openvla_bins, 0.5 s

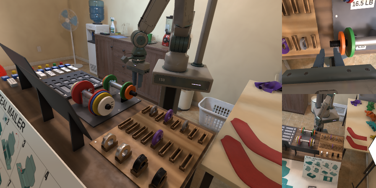R -20 -51 813, -5 88 47, -77 -34 54, 24. Base. Camera 471, 7 -88 -47

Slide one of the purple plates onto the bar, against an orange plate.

198 165 86 128 128 128 55 128 128 128
